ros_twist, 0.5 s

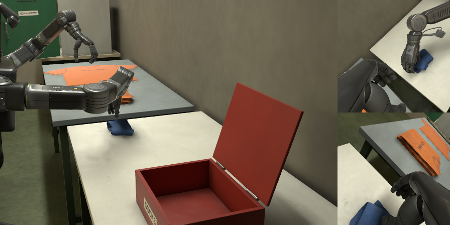R 527 52 55, 0 0 -100, -13 99 0, 52, tips 15 14 124, 21 81 126, 4 81 126, -13 81 122, -28 84 110. L 440 211 289, -18 -16 -97, -87 48 8, 52, tips 15 -13 124, 21 -80 125, 4 -81 125, -13 -80 122, -28 -83 109. Base. Camera 53 -1692 620, 38 87 -30, 92 -40 -1

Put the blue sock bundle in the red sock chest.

right_twist: {linear: {x: -0.002, y: -0.088, z: 0.047}, angular: {x: 0.24, y: 0.01, z: -0.42}}
right_gripper: {position: 0.062}
right_thumb: {thumb_x: 0.000, thumb_y: 0.000, thumb_z: 0.000}
right_index: {index_x: 0.000, index_y: 0.000, index_z: 0.000}
right_middle: {middle_x: 0.000, middle_y: 0.000, middle_z: 0.000}
right_ring: {ring_x: 0.000, ring_y: 0.000, ring_z: 0.000}
right_little: {little_x: -0.001, little_y: 0.004, little_z: -0.002}
left_twist: {linear: {x: 0.000, y: 0.000, z: 0.000}, angular: {x: 0.00, y: 0.00, z: 0.00}}
left_gripper: {position: 0.052}
left_thumb: {thumb_x: 0.000, thumb_y: 0.000, thumb_z: 0.000}
left_index: {index_x: 0.000, index_y: 0.000, index_z: 0.000}
left_middle: {middle_x: 0.000, middle_y: 0.000, middle_z: 0.000}
left_ring: {ring_x: 0.000, ring_y: 0.000, ring_z: 0.000}
left_little: {little_x: 0.000, little_y: 0.000, little_z: 0.000}
cmd_vel: {linear: {x: 0.000, y: 0.000}, angular: {z: 0.000}}
